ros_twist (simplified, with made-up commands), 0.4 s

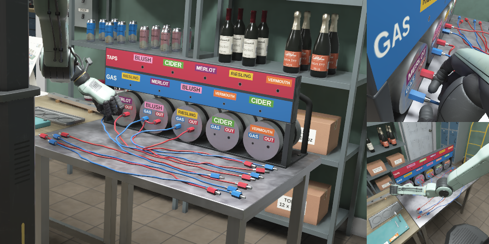R 664 279 51, 45 0 -89, 0 -100 0, 13, tips 22 35 129, 23 80 131, 8 53 89, -13 48 80. Base. Camera -860 -985 558, 82 51 -25, 54 -84 7

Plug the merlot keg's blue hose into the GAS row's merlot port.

twist: {linear: {x: -0.012, y: 0.001, z: 0.019}, angular: {x: 0.00, y: 0.00, z: 0.00}}
gripper: {position: 0.012}
thumb: {thumb_x: 0.000, thumb_y: 0.000, thumb_z: 0.000}
index: {index_x: 0.000, index_y: 0.000, index_z: 0.000}
middle: {middle_x: 0.000, middle_y: 0.000, middle_z: 0.000}
ring: {ring_x: 0.000, ring_y: 0.000, ring_z: 0.000}
cmd_vel: {linear: {x: -0.001, y: 0.000}, angular: {z: 0.002}}
